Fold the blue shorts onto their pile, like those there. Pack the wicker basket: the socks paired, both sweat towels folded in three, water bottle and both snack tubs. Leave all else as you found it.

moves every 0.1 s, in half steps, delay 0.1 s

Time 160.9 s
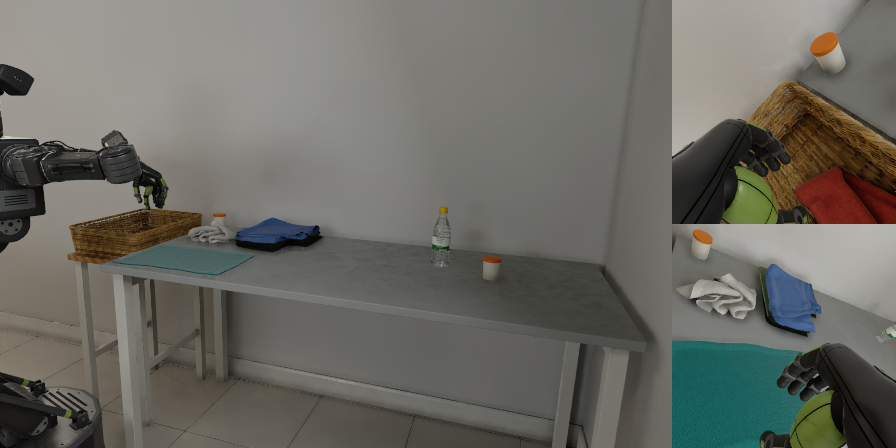C512 R339572665497600505577500563047t515516624i521578626m504578625r488578622l473580609e354534578 L301599778499600498444498417046t515484624i521423625m504422625r488422621l473419609e212542745

L502442442500518500500e486464503
L506444435502520499500
L508448428500520500500
L509450421499518498500
L511456414499518498500
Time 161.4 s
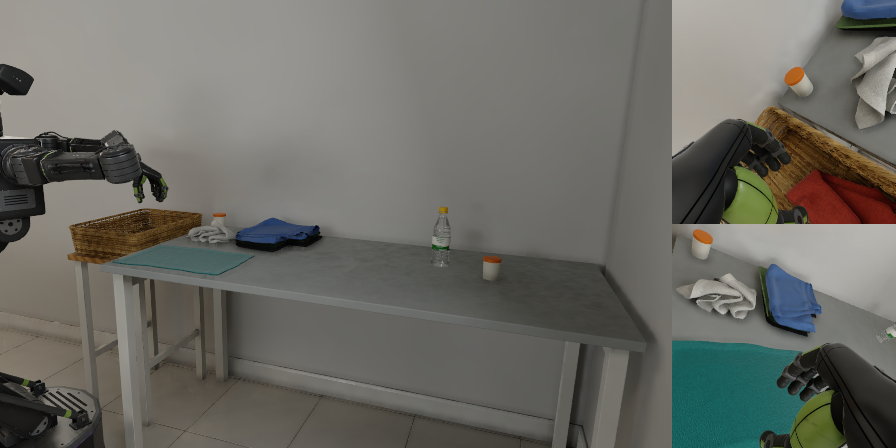C512 R339572665497600505577500563047t515516624i521578626m504578625r488578622l473580609e354534578 L303583759499600499429499429046t515484624i521423625m504422625r488422621l473419609e208533746

L513460411502518499500
L514466415500516500500
L511472425500514500500e515478493
L507480439499512498500
L503486457499508498500
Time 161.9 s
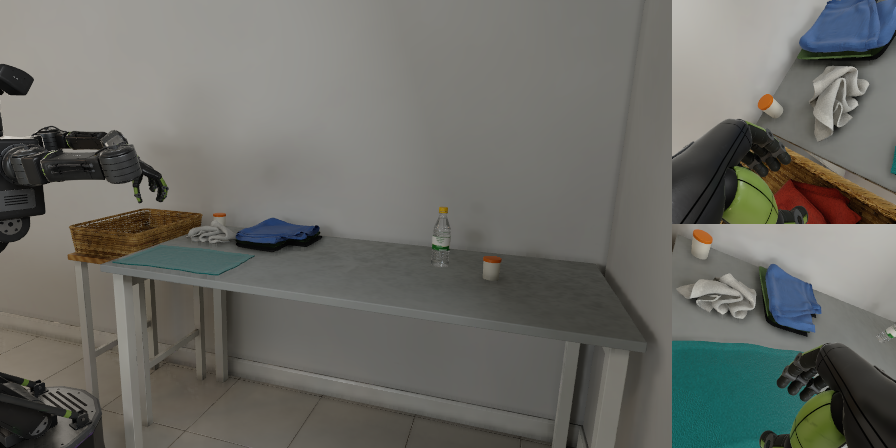C512 R339572665497600505577500563047t515516624i521578626m504578625r488578622l473580609e354534578 L307575738500600500420500440046t515484624i521423625m504422625r488422621l473419609e212528744

L501494477
hold
hold
hold
hold
B500497493
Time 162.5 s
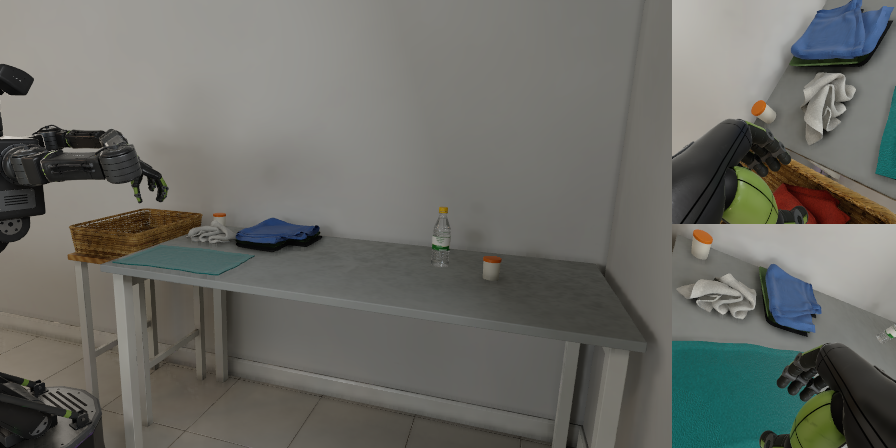C512 R339572666497600505577500564047t515516624i521578626m504578625r488578622l473580609e354534578 L308574736500600500419500441046t515484624i521423625m504422625r488422621l473419609e213527744

B501493480
R499498498 B502487465
B502483453
B502478442
B502475433
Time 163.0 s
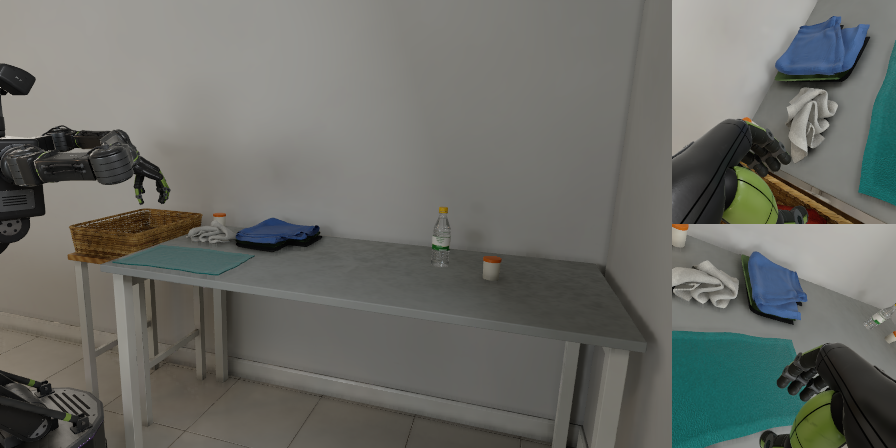C512 R347572651497600505584500554047t515516624i521578626m504578625r488578622l473580609e352534558 L324575724500600500413500451046t515484624i521423625m504422625r488422621l473419609e235528741

B502473428
B502473426
B502473426
B502474429
B501476435
